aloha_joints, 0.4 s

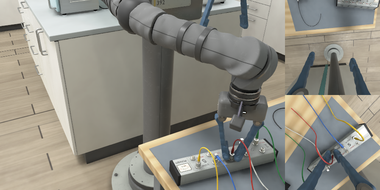R joints 85 13 -91 38 -123 102 32, 716 -181 54, 0 0 -100, -63 -77 0, 10. L joints 113 19 -92 106 -102 109 -142, 416 2 262, 0 0 -100, -24 -97 0, 124. Camera 1103 -607 546, -77 37 -52, 43 90 -1
[1.973, 0.338, -1.603, 1.858, -1.787, 1.897, -2.479, 1.00, 1.487, 0.227, -1.591, 0.660, -2.142, 1.787, 0.563, 0.08]

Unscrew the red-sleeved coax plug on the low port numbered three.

[1.973, 0.337, -1.603, 1.858, -1.787, 1.897, -2.479, 1.00, 1.516, 0.228, -1.680, 0.671, -2.046, 1.743, -0.418, 0.00]
